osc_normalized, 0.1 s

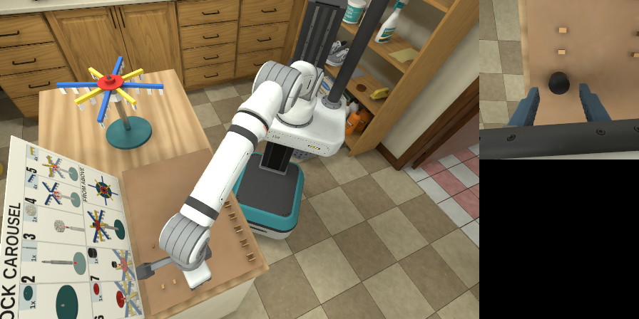R 759 -151 941, 0 0 -100, -67 -74 0, 54. Base. Camera 892 -51 1605, -60 -10 -80, -28 96 9

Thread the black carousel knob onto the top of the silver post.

[0.001, 0.000, -0.052, 0.000, 0.000, 0.000, 0.15, 0.000, 0.000, 0.000]
